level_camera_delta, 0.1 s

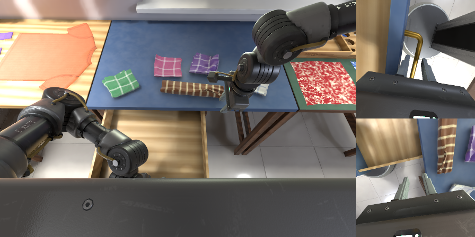R 158 514 328, -14 98 14, 0 -14 99, 35. L -106 705 46, 17 98 -11, -1 -11 -99, 30. Base. Head 0 62. Camera 1411, 0 88 47, 100 0 0

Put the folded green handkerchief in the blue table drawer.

R500500500 L500498500 B500500500 E499500
